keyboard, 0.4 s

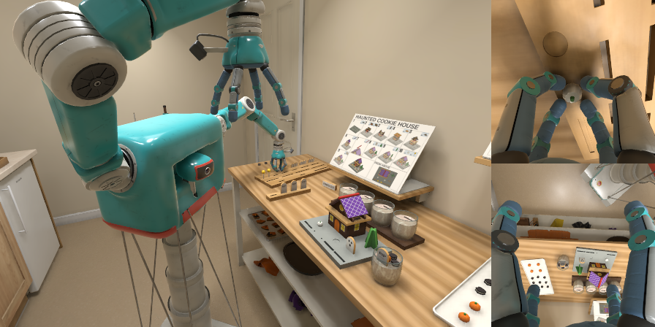R 1 67 501, 0 100 0, 35 0 94, 126, tips 0 -73 123, 72 0 123, 0 72 123, -72 0 123. L 175 566 1466, 0 100 0, 87 0 -49, 27, tips 0 20 123, 20 0 123, 0 -20 123, -21 0 123. Base. Camera 598, -2 33 94, 100 5 0

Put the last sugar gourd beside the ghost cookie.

L> f2 x9 thumb 0 -4 0 index -5 0 0 middle 0 6 0 ring 5 0 0
